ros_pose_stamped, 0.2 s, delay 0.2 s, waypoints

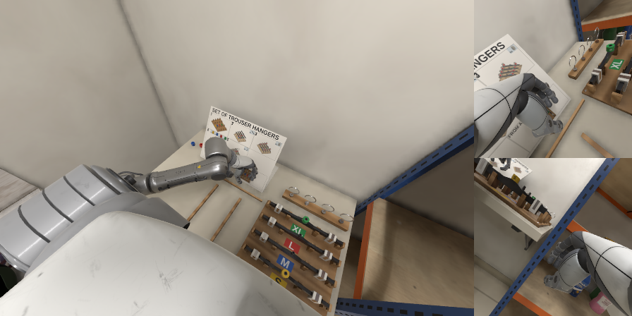R 98 -329 812, 49 5 -87, 87 7 50, 26, tips 15 30 134, 25 71 135, 6 72 136, -11 72 131. L 458 217 970, -9 -11 -99, -88 48 3, 38, tips 14 -24 134, 26 -77 135, 7 -78 135, -11 -44 71. Base. Head 33 51. Camera 116 41 1593, 53 34 -78, 55 -84 0
right_pose: {position: {x: 0.0982, y: -0.3294, z: 0.8116}, orientation: {x: 0.655, y: 0.711, z: 0.191, w: 0.171}}
right_gripper: {position: 0.0256}
right_thumb: {thumb_x: 0.0151, thumb_y: 0.0296, thumb_z: 0.1341}
right_index: {index_x: 0.0251, index_y: 0.0712, index_z: 0.1353}
right_middle: {middle_x: 0.0065, middle_y: 0.0716, middle_z: 0.1355}
right_ring: {ring_x: -0.0111, ring_y: 0.0721, ring_z: 0.1312}
left_pose: {position: {x: 0.4584, y: 0.2173, z: 0.9699}, orientation: {x: 0.510, y: -0.857, z: 0.025, w: 0.069}}
left_gripper: {position: 0.0378}
left_thumb: {thumb_x: 0.0142, thumb_y: -0.0237, thumb_z: 0.1340}
left_index: {index_x: 0.0261, index_y: -0.0774, index_z: 0.1351}
left_middle: {middle_x: 0.0067, middle_y: -0.0779, middle_z: 0.1354}
left_ring: {ring_x: -0.0108, ring_y: -0.0438, ring_z: 0.0710}
base: {forward: 0.0000, left: 0.0000, turn_left: 0.000}
head: {pan: 0.577, tilt: 0.888}

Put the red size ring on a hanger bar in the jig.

right_pose: {position: {x: 0.0980, y: -0.3302, z: 0.8114}, orientation: {x: 0.654, y: 0.713, z: 0.190, w: 0.170}}
right_gripper: {position: 0.0257}
right_thumb: {thumb_x: 0.0153, thumb_y: 0.0301, thumb_z: 0.1342}
right_middle: {middle_x: 0.0064, middle_y: 0.0711, middle_z: 0.1346}
left_pose: {position: {x: 0.4629, y: 0.3231, z: 0.9669}, orientation: {x: 0.526, y: -0.848, z: 0.018, w: 0.052}}
left_gripper: {position: 0.0380}
left_thumb: {thumb_x: 0.0141, thumb_y: -0.0227, thumb_z: 0.1347}
left_index: {index_x: 0.0260, index_y: -0.0775, index_z: 0.1351}
left_middle: {middle_x: 0.0067, middle_y: -0.0780, middle_z: 0.1354}
left_ring: {ring_x: -0.0108, ring_y: -0.0437, ring_z: 0.0706}
base: {forward: 0.0007, left: 0.0004, turn_left: 0.001}
head: {pan: 0.577, tilt: 0.882}
